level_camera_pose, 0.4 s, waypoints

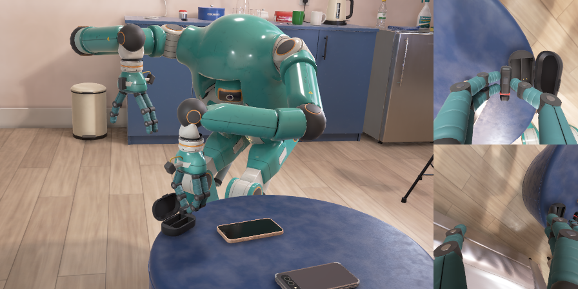R -221 362 1306, 0 100 0, 83 0 -56, 126, tips 0 -75 146, 12 74 147, -12 74 147. L -47 510 1100, -1 100 0, -75 0 67, 14, tips 0 15 145, 12 -16 146, -12 -16 146. Camera 1062, 1 30 95, 100 -5 0
R445591576500600500583500444126t500500500i500500500m500500500 L488628525499600500425500567014t500500500i500500500m500500500

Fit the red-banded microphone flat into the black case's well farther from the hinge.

L487627528499600500418499557000t500494499i500505499m500506498
